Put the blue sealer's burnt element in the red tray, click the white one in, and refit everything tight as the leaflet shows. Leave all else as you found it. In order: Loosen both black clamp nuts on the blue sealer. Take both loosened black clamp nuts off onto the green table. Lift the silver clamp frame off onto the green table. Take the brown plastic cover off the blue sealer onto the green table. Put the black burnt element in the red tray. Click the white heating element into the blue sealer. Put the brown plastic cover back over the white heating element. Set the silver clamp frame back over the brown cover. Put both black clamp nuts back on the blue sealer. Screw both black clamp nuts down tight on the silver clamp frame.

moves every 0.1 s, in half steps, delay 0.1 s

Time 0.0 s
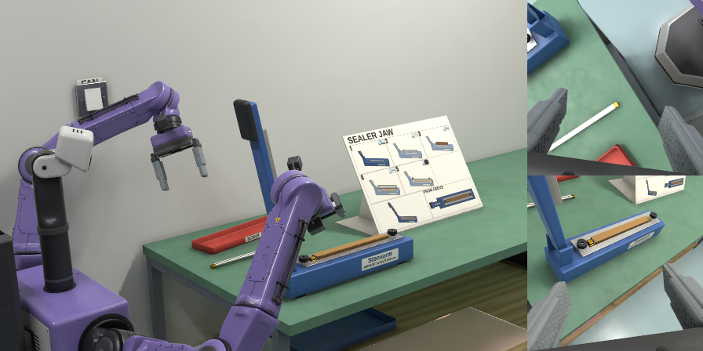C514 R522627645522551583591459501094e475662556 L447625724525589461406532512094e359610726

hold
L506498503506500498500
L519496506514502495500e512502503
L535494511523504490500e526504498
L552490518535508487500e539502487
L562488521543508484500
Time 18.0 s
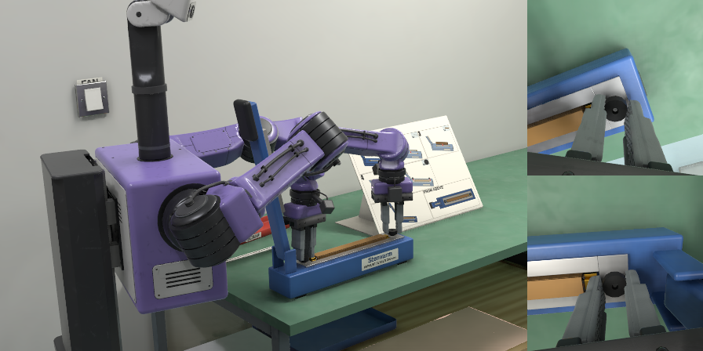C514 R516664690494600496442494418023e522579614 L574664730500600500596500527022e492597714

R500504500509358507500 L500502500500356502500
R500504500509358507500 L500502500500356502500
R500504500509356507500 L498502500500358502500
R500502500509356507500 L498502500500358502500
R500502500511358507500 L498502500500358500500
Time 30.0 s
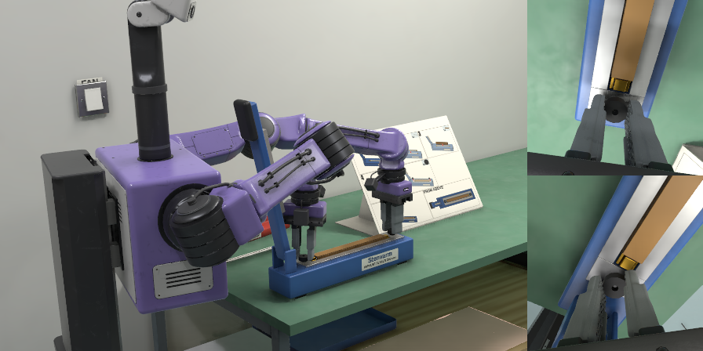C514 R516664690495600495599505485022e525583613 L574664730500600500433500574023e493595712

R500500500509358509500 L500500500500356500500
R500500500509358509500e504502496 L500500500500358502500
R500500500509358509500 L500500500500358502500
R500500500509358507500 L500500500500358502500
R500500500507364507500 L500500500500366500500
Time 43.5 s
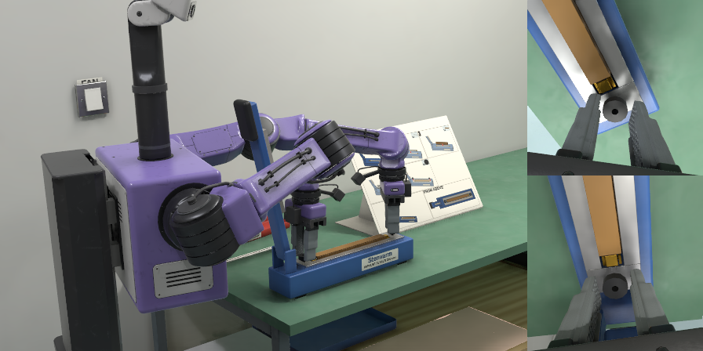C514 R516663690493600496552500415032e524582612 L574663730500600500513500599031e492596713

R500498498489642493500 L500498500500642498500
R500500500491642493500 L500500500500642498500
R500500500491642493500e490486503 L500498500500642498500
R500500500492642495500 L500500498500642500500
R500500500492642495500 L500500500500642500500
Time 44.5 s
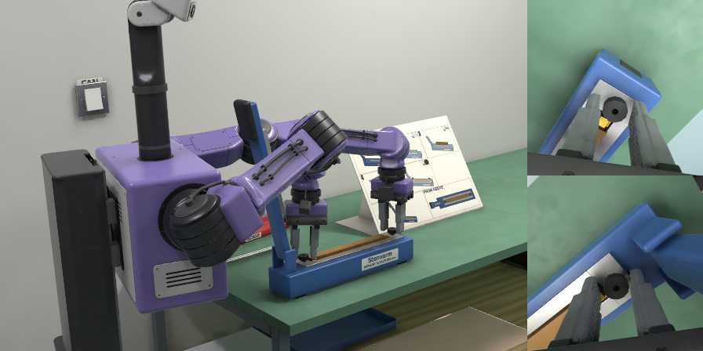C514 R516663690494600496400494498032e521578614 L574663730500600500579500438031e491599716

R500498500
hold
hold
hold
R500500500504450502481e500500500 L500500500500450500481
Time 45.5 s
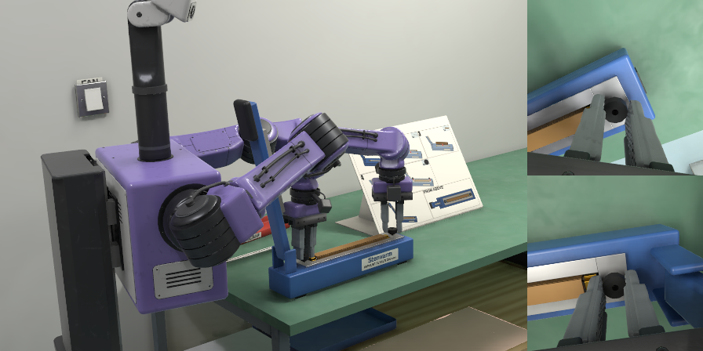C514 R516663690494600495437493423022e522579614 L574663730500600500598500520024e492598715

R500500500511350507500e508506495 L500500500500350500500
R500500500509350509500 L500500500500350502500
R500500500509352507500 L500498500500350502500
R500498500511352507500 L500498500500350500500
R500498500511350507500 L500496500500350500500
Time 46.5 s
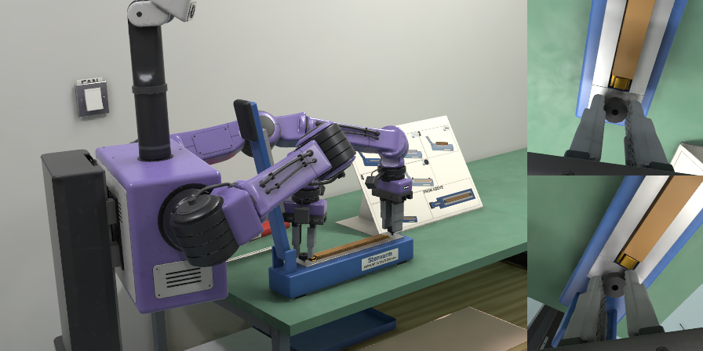C514 R516662690494600496599506491022e525583612 L574662730500600500428500570024e493593712

hold
hold
L500500500
hold
R500498500 L500498498
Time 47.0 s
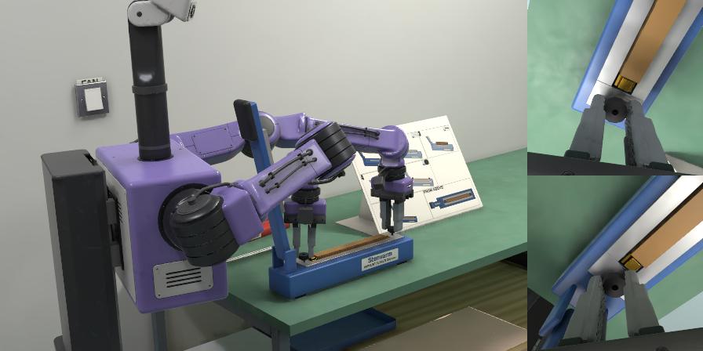C514 R516663690494600496600506499022e525582612 L574662730500600500423500564024e493594712

R500490500 L500488500
R502480500 L498478502
R509472491 L493464507500496500500
R522474480 L485458517500494500500
R545488460500498500500 L469474543500486500500
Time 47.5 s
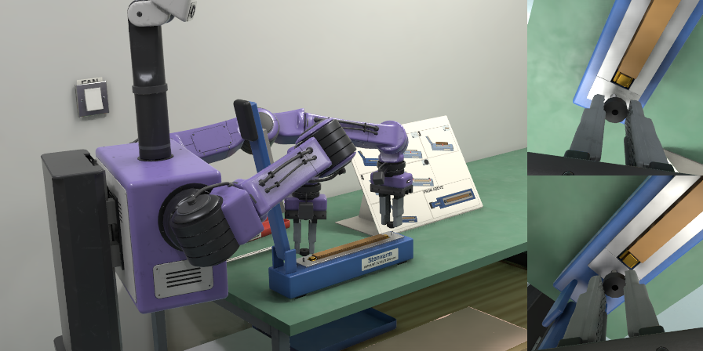C514 R517659688494600496600506498022e526580610 L573657732500600500422500563024e491590714

R564506445500496500500 L451504566498480500500
R573532434502492496500 L439538583498474502500
R567556432503490494500 L435560588500474502500
R553576443505486492500 L439578583500474500500
R541588456507486491500 L448588571500478500500
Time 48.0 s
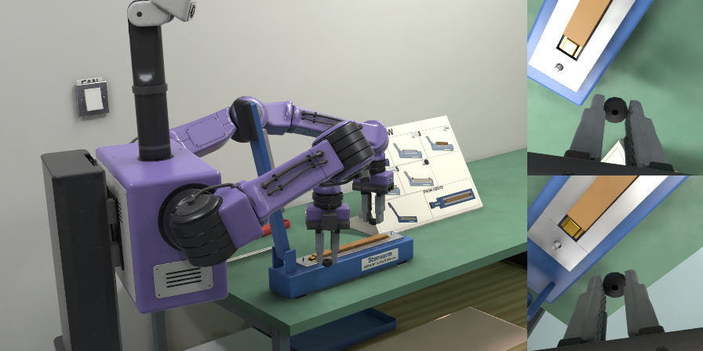C514 R531666676497600498600503504022e533581598 L561664748500600500413500549024e484587725

R526580474 L464584549500484500500
R515564489 L478574530
R508546495 L491554513
R502532500 L496540504
R500520498 L500522500
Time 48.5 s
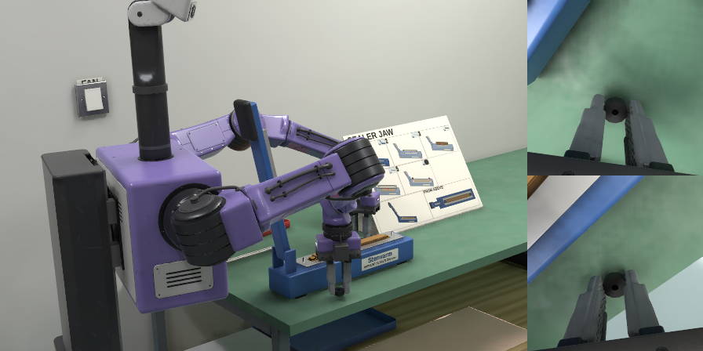C514 R535680672500600500600500509022e536588597 L556679755500600500409500542024e483594728

L500510498
hold
hold
hold
R502500500
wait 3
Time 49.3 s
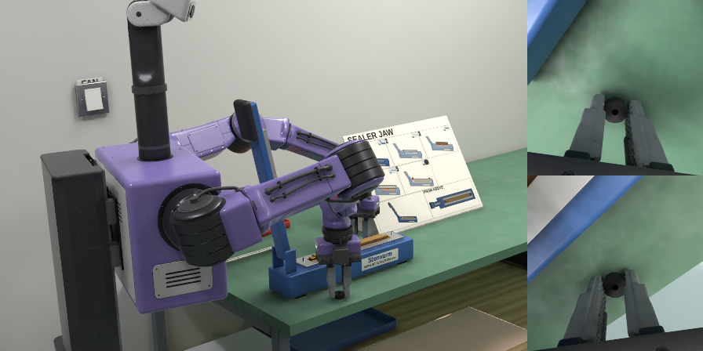C514 R535680672500600500600500509022e536588597 L556680755500600500409500542024e483594728

R500500500500500500534 L500502500500498500532
hold
hold
hold
L500496500
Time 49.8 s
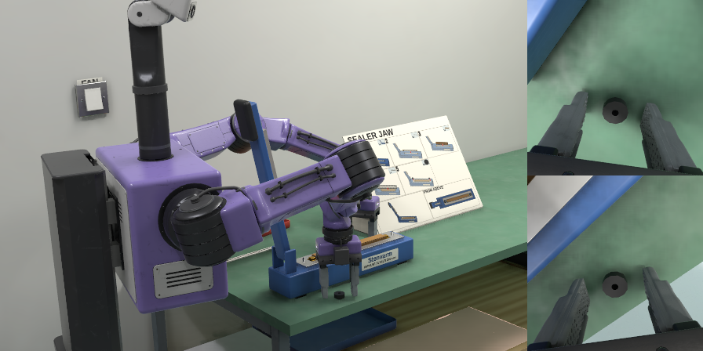C514 R535680672500600500600500509056e536588597 L556681755500600500409500542056e483594728

R498496500 L500486500
R498492500 L500472498500506498500
R498488500 L497454492502516496500
R500484498 L495442482503534494500
R500482498 L487432467507562491500
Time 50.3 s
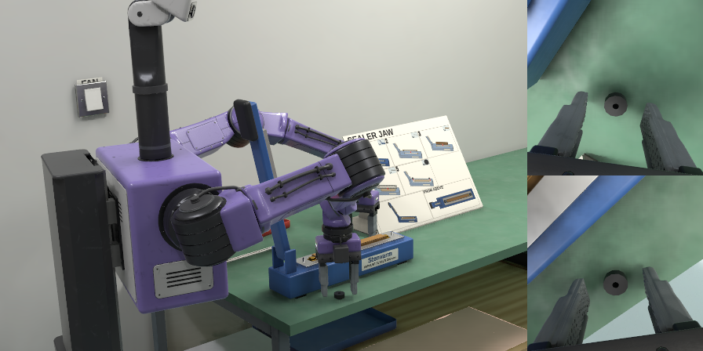C514 R535679672500600500600500509056e536587597 L556676754502600500412501547056e482591728

R502476498500498498500 L482432455511586489500
R504470496502496498500 L478436448513602489500e438424523
R507462491504490496500 L475442444517608493500e438440523
R513456485505484494500 L475448444520610494500
R520454478507478491500 L477450442522610496500
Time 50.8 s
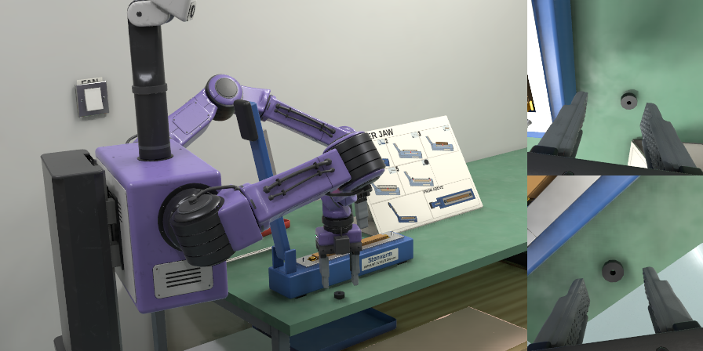C514 R536672671502600502599497514056e536583593 L551661743512599507468498595056e468572733

R526456472509472489500 L477454442522610498500
R529462467509468487500 L477454442524610500500e453476516
R529466465509466485500 L475456442526610502500e455484518
R531470465509466483500 L475456444528610504500e459486515
R531472465509466483500 L475458444531610505500e463488513
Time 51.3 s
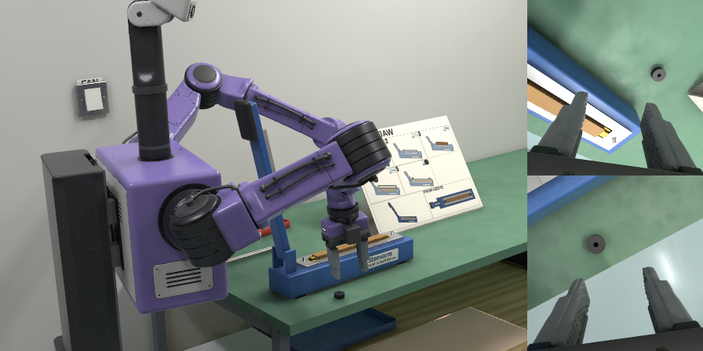C514 R542663664511599511592486535056e537576581 L546651731520597512548480585056e458566737

R531474465507466483500 L475458442533610507500e467490511
R531474465507468483500 L475458442535610507500e471492508
R531474465506468481500 L475458442535608509500e474492506
R531474463506468481500 L475456442535608511500e478492504
R531474465504468480500 L475456442537608513500e482492501
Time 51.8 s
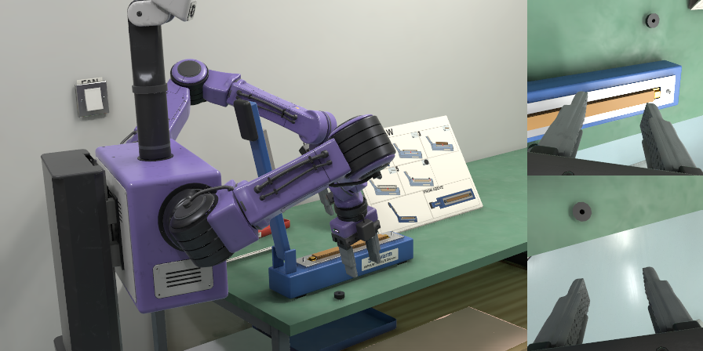C514 R548658657520596520578472556056e537571569 L541642718527595517594470515056e451564739

R531474465502468480500 L475454442539608515500e486492499
R529474467502470482500 L475454442542606517500e490492499
R526474472503474484500 L473454444542604519500
R520478476501480486500 L476456448538596517500
R515482483501484488500 L480462455531580515500
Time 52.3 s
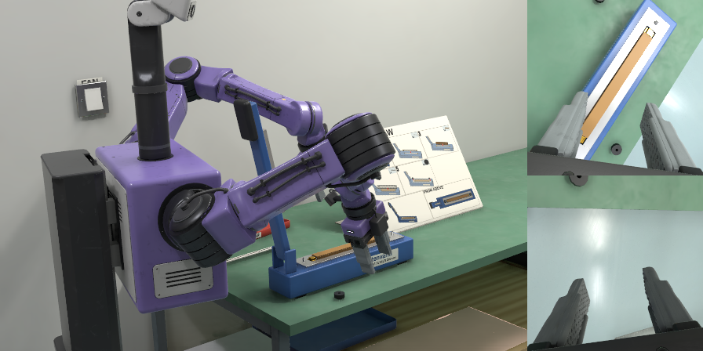C514 R554652650528592527560461570056e534569558 L535632706532592522576489436056e449562738

R509486489501490492500 L485474469523558510500
L493486483513532507500
hold
R502500500
hold
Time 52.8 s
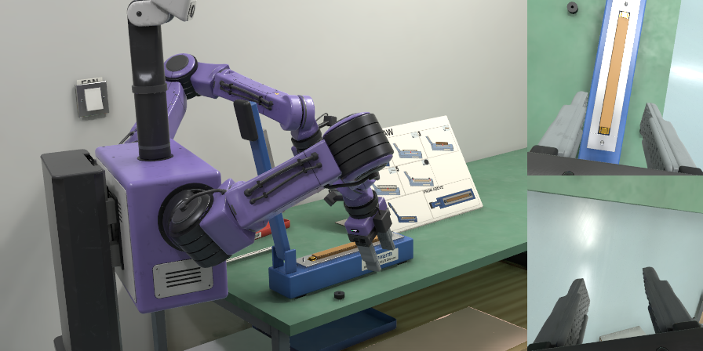C514 R556651648530591529555459572056e534568555 L533628702533591524557500418056e448561737

hold
L506518505500500500514
L513538511
L524568518e529530510
L532588523e537540511
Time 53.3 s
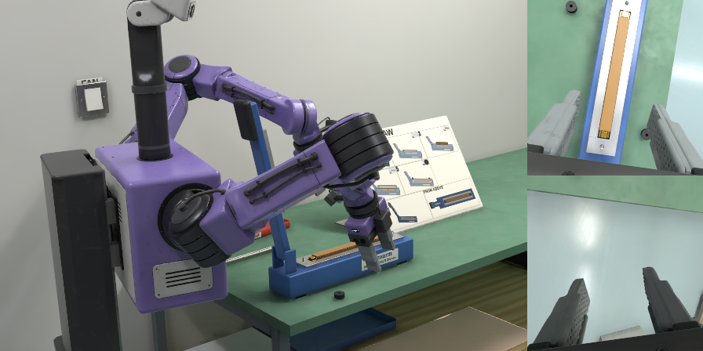C514 R556650648530591529555459572056e534568555 L535632703533591524558500418070e450562738

L538602527e543548512
L541606529500500498500
L538604527
L534598525
L528578522
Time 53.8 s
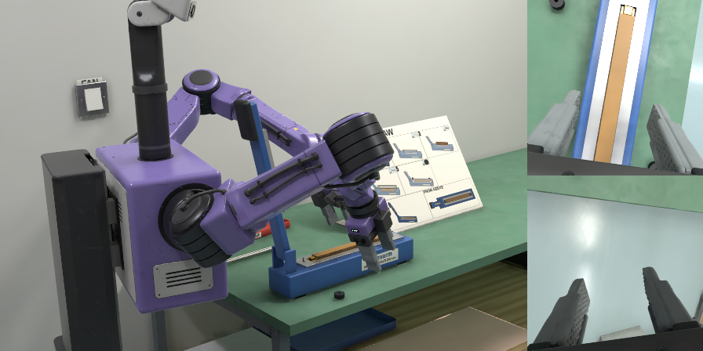C514 R556651648530591529555459572056e534568555 L544656709533591524558500418070e461573739

L521558516
L515540511e516526503
L509530507
L506516503
hold
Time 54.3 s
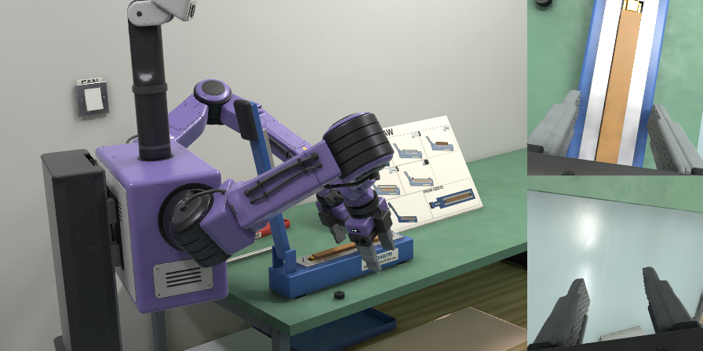C514 R556651648530591529555459572056e534568555 L547665711533591523557500418070e465578739

hold
L500500500
hold
L500500500500500500474
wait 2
L500500500
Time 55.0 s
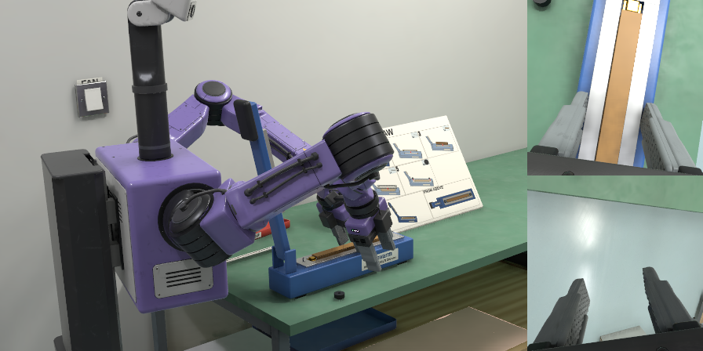C514 R556651648530591529555459572056e534568555 L547665712534591523557500418055e465578739

L500498500
L500490500
L500478500
L500466500
L502462498
L521458488
L546460478
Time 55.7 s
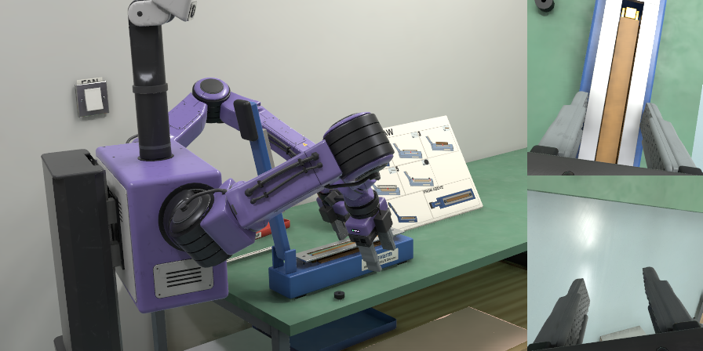C514 R556651648530591529555459572056e534568555 L547660712533591523557500418055e464575738

L581476465e562504455
L605500455e583522441
L617528454e595544432
L615550462
L603572481
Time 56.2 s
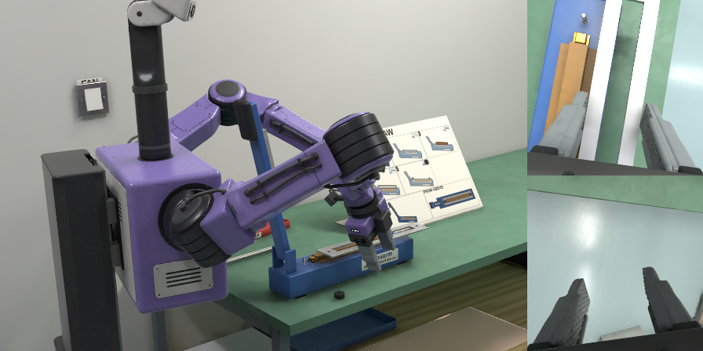C514 R556651648530591529555459572056e534568555 L567660704532592524558500418055e481581726

L586586501
L561584513
L540572517
L519554512
L506538505e508532495
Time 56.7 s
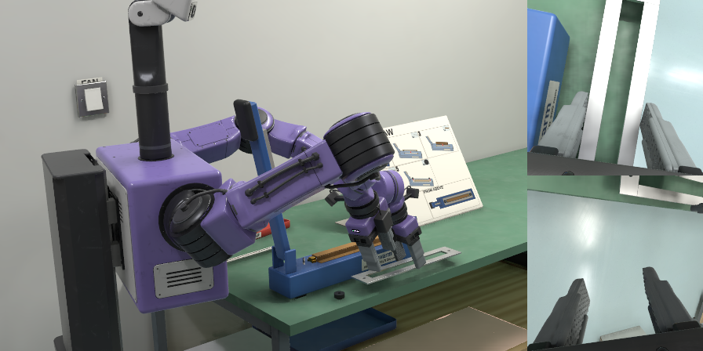C514 R556651649530591529555459572056e534568555 L582677704533591523557500418055e491595717

L500522502
hold
hold
hold
L498500500500500500515
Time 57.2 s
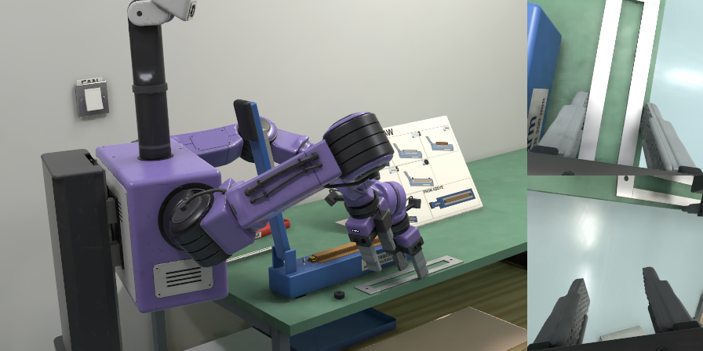C514 R556651648530591529555459572056e534568555 L583681704534591523557500418055e491597717

hold
hold
hold
L498496498
L494486497
L489468489
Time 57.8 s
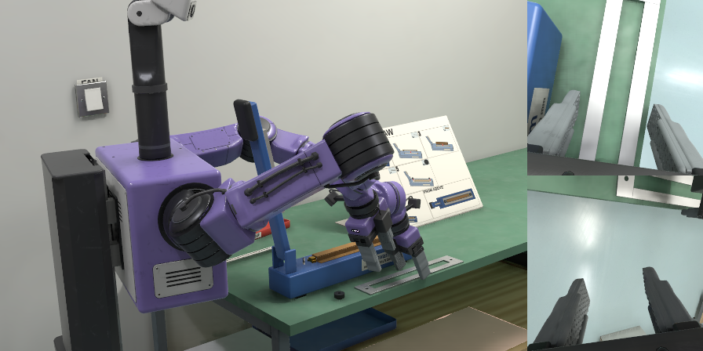C514 R556651648530591529555459572056e534568555 L582681704534591523557500418070e491597717

L486450481
L474430472
L455412468
L430404474e453420536
L407408490e434422552
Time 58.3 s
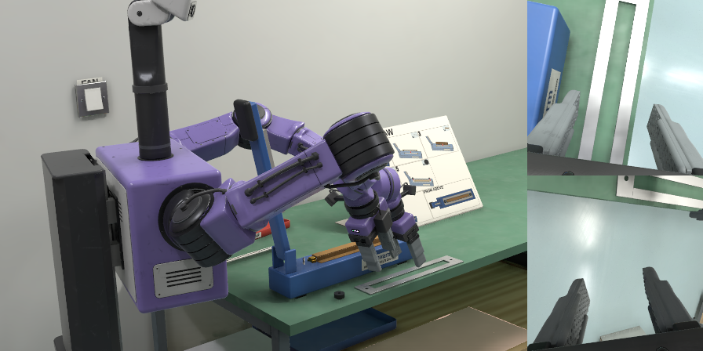C514 R556651648530591529555459572056e534568555 L577667700534591523557500418070e486584721

L390418507e419428561
L383426520e409436562
L380434526e401446560
L380438526e396456557
L390446523e402466548
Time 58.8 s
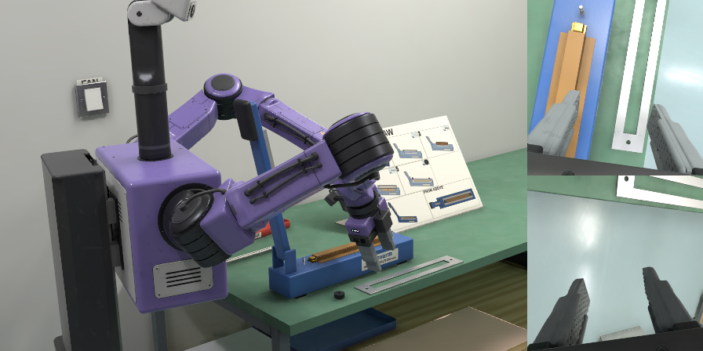C514 R556651648530591529555459572056e534568555 L553650702535591523557499418070e466570734

L409454518e419478535
L439470511
L468484507
hold
hold
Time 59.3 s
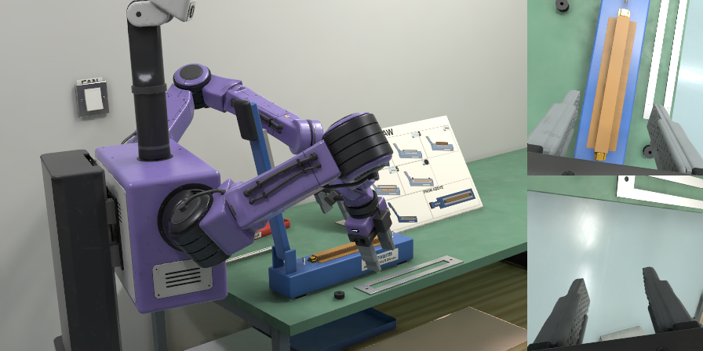C514 R556651648530591529555459572056e534568555 L538642705534591523557499418070e454567739

hold
L498500500
L502512504500500500468
L511532509
L521560516
